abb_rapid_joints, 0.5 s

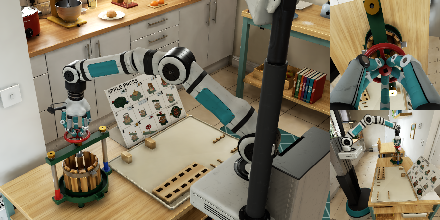R joints -20 47 63 3 66 85, 712 253 310, 5 7 -100, 40 -91 -5, 20, tips 0 -17 146, 18 -5 146, 11 15 146, -11 15 145, -17 -6 146. Torso joints 864. Base. Camera -504 1009 1251, 60 -61 -52, -72 -70 0
MoveAbsJ [-20.1,46.9,62.9,3.3,66.0,85.1], vmax, fine, tool0;
g_MoveTo 20.1;
Set_thumb [0.0,-16.8,145.7];
Set_index [17.9,-5.5,145.8];
Set_middle [11.1,15.0,146.2];
Set_ring [-10.8,15.3,145.4];
Set_little [-17.4,-5.6,146.2];
Set_torso [863.6];
Set_base [0.0,0.0,0.0];

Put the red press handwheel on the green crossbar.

g_MoveTo 31.5;
Set_thumb [0.0,-24.3,145.6];
Set_index [24.2,-7.9,146.0];
Set_middle [14.9,20.3,146.2];
Set_ring [-14.7,20.9,145.6];
Set_little [-24.0,-7.7,146.0];
Set_base [0.0,0.2,0.0];
